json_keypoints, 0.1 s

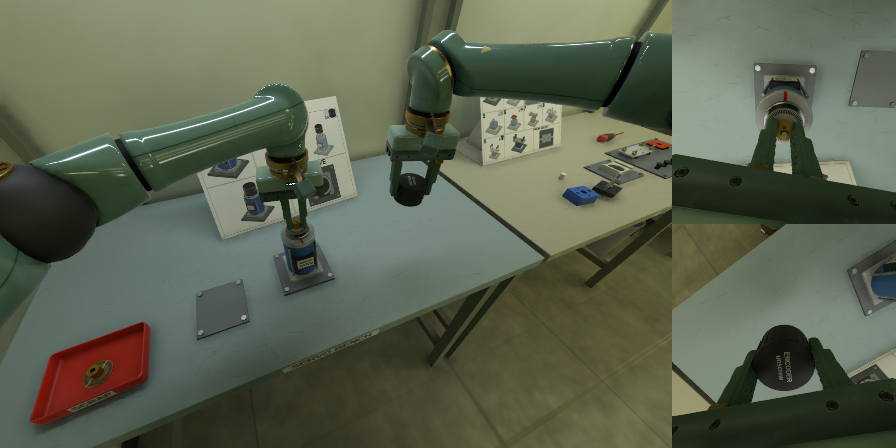R 543 -243 1055, -1 0 -100, 12 99 0, 57. L 548 -10 1003, 0 0 -100, -1 100 0, 17. Base. Camera 155 -16 1358, 71 -14 -69, -19 -98 0
{"right": {"points": [545.1, -243.6, 1175.4, 538.6, -281.3, 1055.4, 548.2, -205.2, 1055.5]}, "left": {"points": [547.9, -10.7, 1123.3, 547.4, 7.8, 1003.3, 547.6, -28.8, 1003.3]}, "base": [0.0, 0.0, 0.000]}

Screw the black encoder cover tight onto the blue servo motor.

{"right": {"points": [545.8, -243.3, 1175.2, 539.9, -275.3, 1055.2, 548.0, -210.8, 1055.2]}, "left": {"points": [548.7, -9.8, 1120.7, 548.1, 24.2, 1000.8, 548.5, -43.4, 1000.7]}, "base": [0.1, 0.0, 0.000]}
